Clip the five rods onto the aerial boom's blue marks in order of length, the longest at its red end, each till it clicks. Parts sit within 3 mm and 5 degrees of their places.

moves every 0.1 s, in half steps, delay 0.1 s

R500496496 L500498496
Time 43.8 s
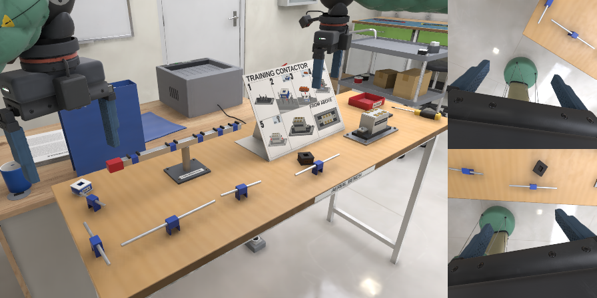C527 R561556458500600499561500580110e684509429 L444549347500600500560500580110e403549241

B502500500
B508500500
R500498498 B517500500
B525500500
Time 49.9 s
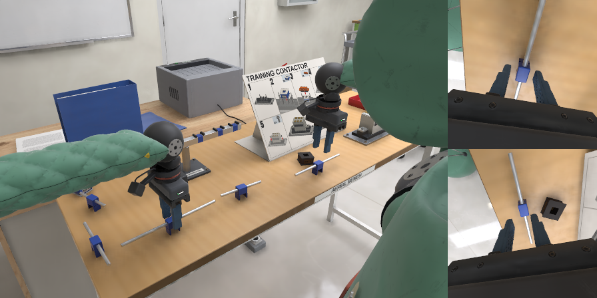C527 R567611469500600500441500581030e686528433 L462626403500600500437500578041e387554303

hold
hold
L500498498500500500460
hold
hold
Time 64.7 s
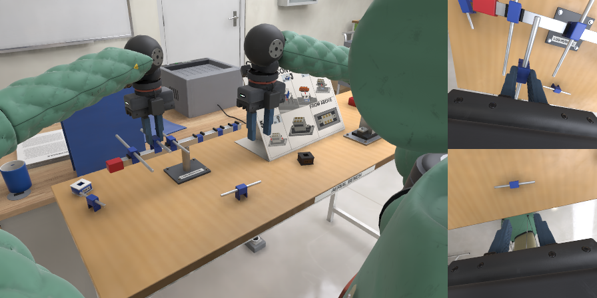C527 R518581429499600501580500559040e625563482 L452587442500600499579500561019e402545329

R505496492 L554498595
L556498597
L556498597502502500500
L554496591
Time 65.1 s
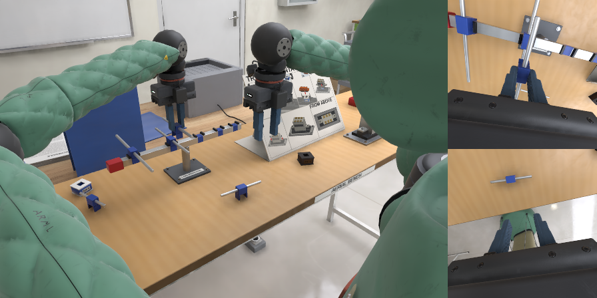C527 R519580428500600500581500559040e626563482 L462587460500600499580500560019e413545344

L549496582
L537496563502500500500
L521498540
L509498515
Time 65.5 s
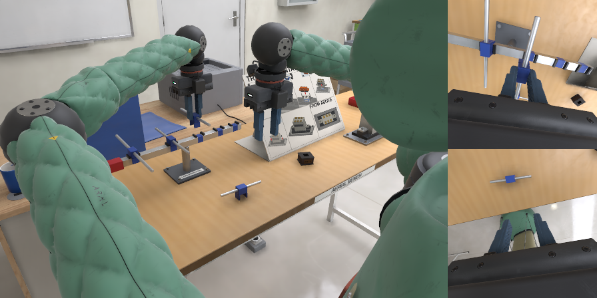C527 R520580428500600500580500559040e625563482 L472587477500600499580500559019e429545358

L500496500
hold
hold
hold
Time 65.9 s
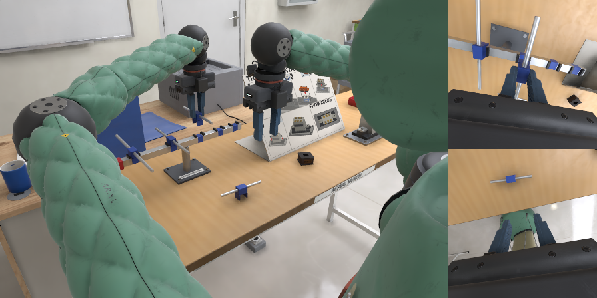C527 R519580428500600500580500559040e625563482 L473587480500600500580500559019e431546360

L502498498
hold
R502496496 L502496496
hold
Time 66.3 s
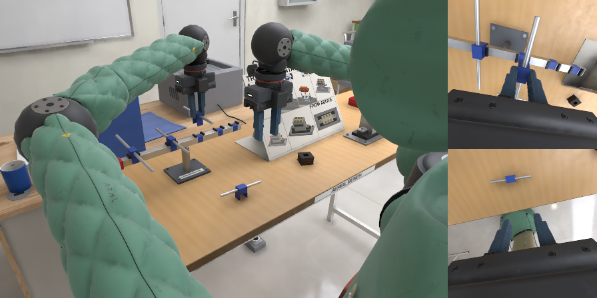C527 R520580428500600500581500559040e625563482 L473588480500600500580500559019e431546360

hold
hold
L500516498
L500534498
